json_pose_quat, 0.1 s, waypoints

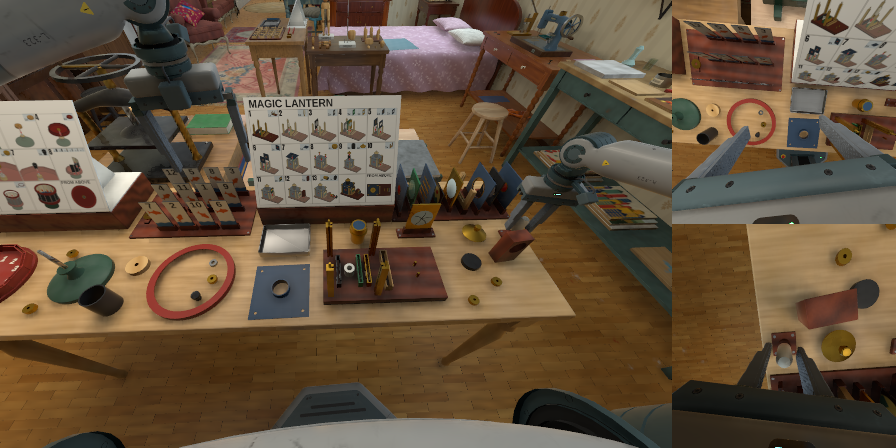R 557 -592 48, 0 0 -100, 27 96 0, 46. L 583 218 309, 0 0 -100, 18 -98 0, 128. Base. Camera 133 -7 608, 65 -5 -76, -8 -100 0
{"right": {"position": [0.557, -0.592, 0.048], "rotation": [0.002, 0.134, 0.991, 0.000], "gripper": 0.046}, "left": {"position": [0.583, 0.218, 0.309], "rotation": [0.002, 0.996, 0.090, 0.001], "gripper": 0.128}, "base": [0.000, 0.000, 0.000]}

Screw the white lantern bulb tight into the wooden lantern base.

{"right": {"rotation": [-0.001, 0.137, 0.991, 0.002], "gripper": 0.042}, "left": {"position": [0.584, 0.218, 0.309]}, "base": [0.000, 0.000, -0.001]}
